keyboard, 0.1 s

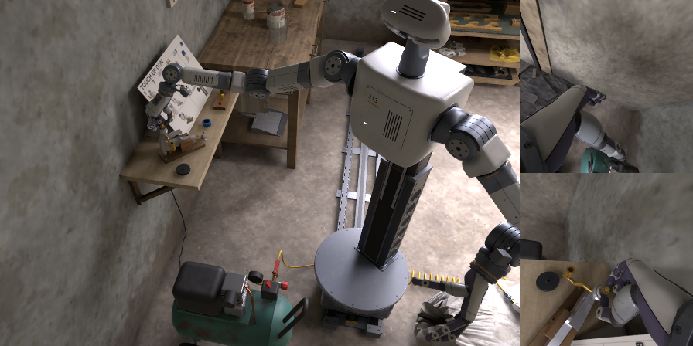R -421 1058 1215, 0 100 0, -75 0 -66, 12, tips 17 28 107, 18 66 107, 6 44 75, -10 40 66, -22 39 60. L 328 863 374, -88 47 10, -15 -46 87, 96, tips 15 12 123, 21 -106 124, 4 -106 125, -13 -107 122, -28 -104 102. Base. Camera 1215, -3 74 67, 100 3 0

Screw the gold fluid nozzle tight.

R> x7
